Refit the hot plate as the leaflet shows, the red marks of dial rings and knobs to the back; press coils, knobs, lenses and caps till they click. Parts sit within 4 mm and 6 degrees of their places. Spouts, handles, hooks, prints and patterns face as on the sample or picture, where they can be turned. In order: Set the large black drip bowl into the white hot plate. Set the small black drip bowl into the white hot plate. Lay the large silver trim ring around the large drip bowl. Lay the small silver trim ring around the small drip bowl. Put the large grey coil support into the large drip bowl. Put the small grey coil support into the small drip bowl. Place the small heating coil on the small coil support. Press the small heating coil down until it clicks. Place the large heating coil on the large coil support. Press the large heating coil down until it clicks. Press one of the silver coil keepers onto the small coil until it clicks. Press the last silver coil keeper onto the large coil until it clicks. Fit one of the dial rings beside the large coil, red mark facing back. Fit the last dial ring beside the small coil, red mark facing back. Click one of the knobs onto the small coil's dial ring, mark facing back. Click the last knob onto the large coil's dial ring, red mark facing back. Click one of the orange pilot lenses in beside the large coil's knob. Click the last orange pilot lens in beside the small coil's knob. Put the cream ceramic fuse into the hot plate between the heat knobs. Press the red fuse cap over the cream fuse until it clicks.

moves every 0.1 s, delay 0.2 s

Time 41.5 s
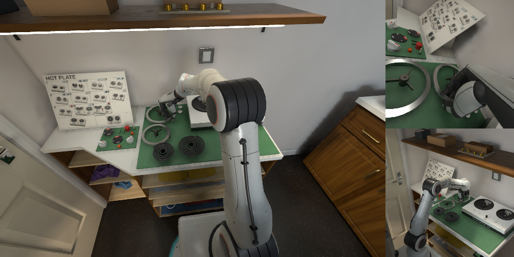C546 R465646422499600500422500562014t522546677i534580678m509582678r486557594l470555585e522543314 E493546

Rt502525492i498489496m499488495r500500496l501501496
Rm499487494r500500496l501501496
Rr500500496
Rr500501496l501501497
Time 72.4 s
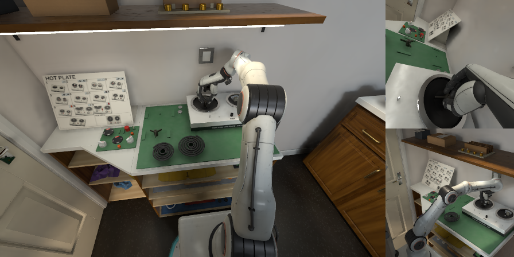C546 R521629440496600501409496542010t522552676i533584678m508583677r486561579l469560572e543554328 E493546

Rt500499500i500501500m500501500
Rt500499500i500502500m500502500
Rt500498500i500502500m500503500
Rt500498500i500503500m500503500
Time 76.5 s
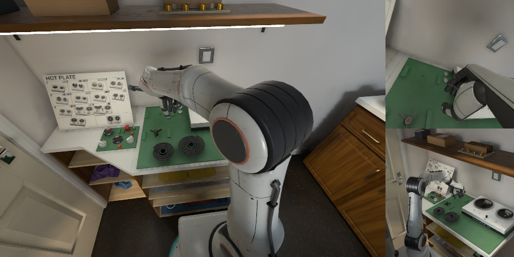C546 R471623405499600502530498595031t521540677i534593678m509593678r486557594l470556584e520532288 E493546

R479503484498518500500
R479504484498518500500
R479504484498519500500
R480506485498518500500
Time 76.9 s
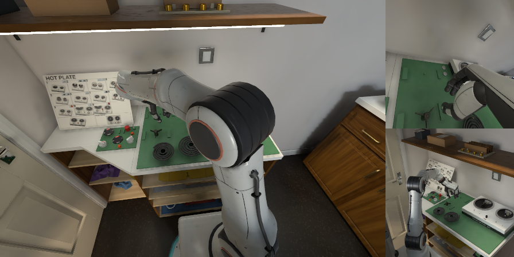C546 R460625398500600502558498582031t521540677i534593678m509593678r486557594l470556584e512535292 E493546

R483512486498515500500
R488515489499511500500
R494516494499506500500
R498512498
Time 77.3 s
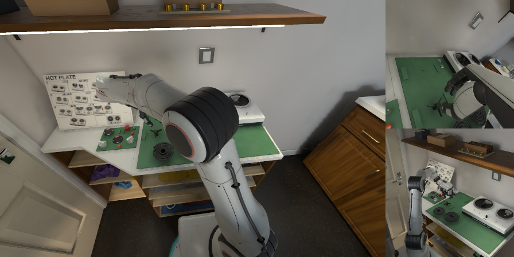C546 R452628392501600501577499564031t521540677i534593678m509593678r486557594l470556584e503540297 E493546

R501506499
hold
hold
hold
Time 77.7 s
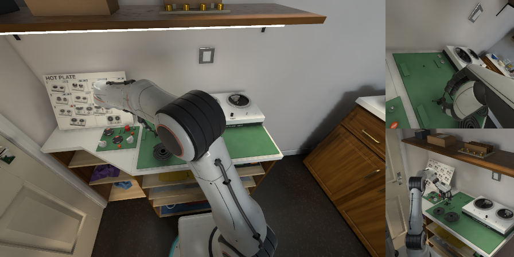C546 R450633390501600500580499559031t521540677i534593678m509593678r486557594l470556584e499542299 E493546

hold
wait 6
R502504499500500501500
R502510499
R502513499500501501500
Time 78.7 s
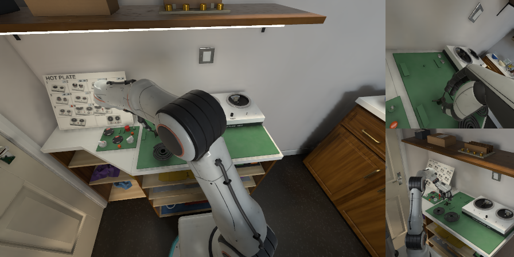C546 R450633390501600500580499560031t521540677i534593678m509593678r486557594l470556584e500542299 E493546

R501512499
R501511499
R501509499
R501505500
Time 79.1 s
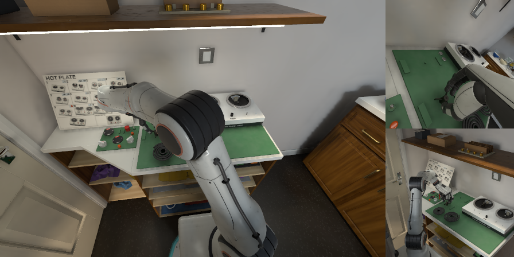C546 R450639390500600500581500559031t521540677i534593678m509593678r486557594l470556584e499543300 E493546

hold
hold
Rt500503500i500497500m500497500
Rt500505500i500495500m500495500
Rt500505500i500495500
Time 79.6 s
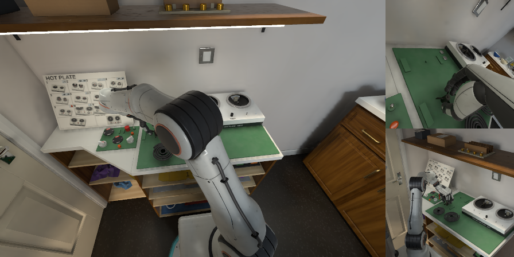C546 R450641391500600500581500559031t521540677i534593678m509593678r486557594l470556584e498543300 E493546

Rt500504500i500495500m500495500
Rt500504500i500495500m500495500
Rt500504500i500495500m500495500
Rt500504500i500495500m500495500
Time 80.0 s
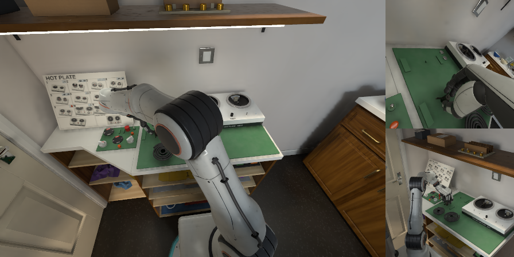C546 R450641391500600500581500559019t521546677i534586678m509587678r486557594l470556584e498543300 E493546

Rt500499500i500494500m500495500
Rt500503499i500498499m500499499
Rt501510497i499497498m500497498r500501497l500500497
Rt502517495i498496498m499496497r500500496l501500496
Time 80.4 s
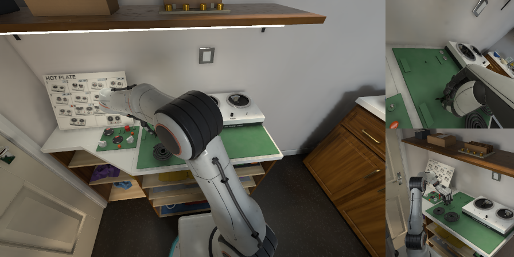C546 R450641391500600500581500559013t521547677i534581679m509582679r486557594l470556584e498543300 E493546

Ri498494498m499494497r500500496
Ri499493498r500500496l501501496
Rt501513496m500493497r500500496
Rr500500496l501501497
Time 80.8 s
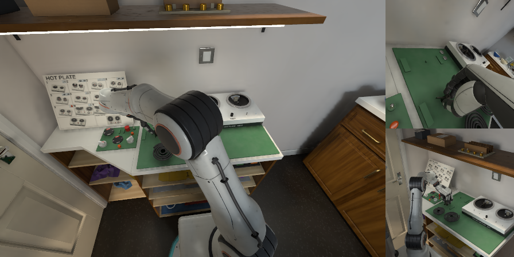C546 R450641391500600500581500559011t522550676i533583678m508583677r486557590l470556581e498543300 E493546

Rr499501496l500501497
hold
R501498499r500501496l500501497
R501492499
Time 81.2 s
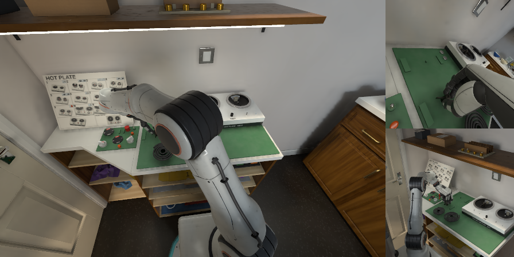C546 R450641391500600500581500559011t522550676i534582678m509582677r486557584l470557576e498543300 E493546

R502483499r500501497l500501497
R503472500
R505465501r499502498l500501499
R511460504
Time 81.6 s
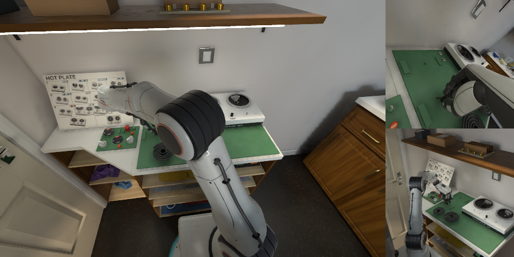C546 R450637390500600500581500559011t522550676i534582678m509582677r486558581l469559573e499542300 E493546

R519462508
R529468513r500502499
R538475516
R545485519
